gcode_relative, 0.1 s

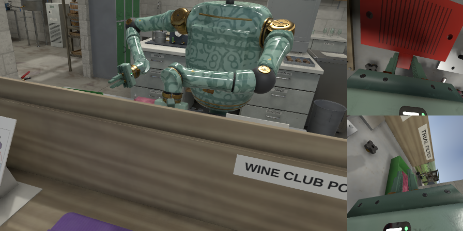R 432 -349 130, 97 2 -22, 22 -19 96, 14. L 537 68 70, 16 7 -99, 36 -93 -1, 36. Base. Camera 1197 553 527, -74 -52 -42, -60 80 7

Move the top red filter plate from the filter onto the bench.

T1 G91 G1 X-8.6 Y14.4 Z-0.2 A-0.7 B-1.7 C3.7 S14.0
T2 G91 G1 X0.0 Y0.4 Z-9.3 A0.0 B0.0 C0.0 S25.4
